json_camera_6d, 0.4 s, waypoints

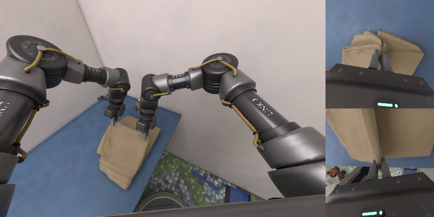R -93 149 572, -16 87 46, 42 -36 83, 11. L -286 83 637, -31 81 51, 37 -39 84, 9. Base. Camera 628, 0 -70 -72
{"right": {"position": [-0.093, 0.149, 0.572], "rotation": [-0.895, -0.322, 0.310, 0.419, -0.362, 0.833], "gripper": 0.011}, "left": {"position": [-0.286, 0.083, 0.637], "rotation": [-0.879, -0.444, 0.175, 0.366, -0.392, 0.844], "gripper": 0.009}, "base": [0.000, 0.000, 0.000]}

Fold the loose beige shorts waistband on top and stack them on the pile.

{"right": {"position": [-0.082, 0.141, 0.596], "rotation": [-0.895, -0.323, 0.309, 0.417, -0.353, 0.838], "gripper": 0.007}, "left": {"position": [-0.275, 0.075, 0.660], "rotation": [-0.874, -0.464, 0.147, 0.363, -0.419, 0.832], "gripper": 0.005}, "base": [0.000, 0.000, -0.001]}
